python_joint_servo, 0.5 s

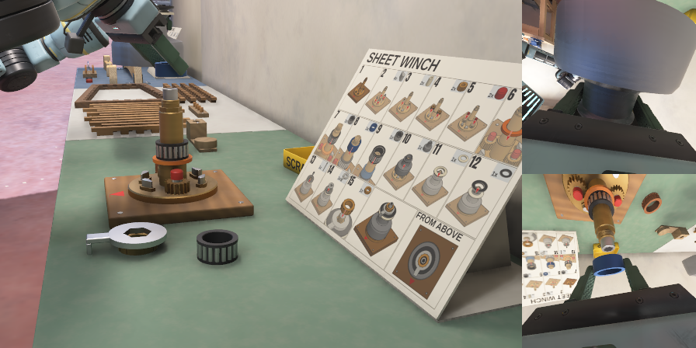R joints 136 28 -83 108 -112 74 -121, 581 -23 1038, 64 31 -71, -43 90 0, 51. L joints 98 56 -34 79 136 -79 -54, 581 302 1099, 19 -96 -21, 98 20 -1, 81. Torso joints 322. Base. Camera 459 -929 1110, 29 92 -27, 96 -29 1
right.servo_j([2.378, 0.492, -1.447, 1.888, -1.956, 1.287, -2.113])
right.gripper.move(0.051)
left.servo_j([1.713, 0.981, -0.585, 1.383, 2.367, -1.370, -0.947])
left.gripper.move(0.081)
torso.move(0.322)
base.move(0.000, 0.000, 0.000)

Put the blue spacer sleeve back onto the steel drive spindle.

right.servo_j([2.364, 0.489, -1.455, 1.904, -1.978, 1.281, -2.091])
right.gripper.move(0.041)
left.servo_j([1.713, 0.983, -0.581, 1.387, 2.372, -1.367, -0.945])
left.gripper.move(0.071)
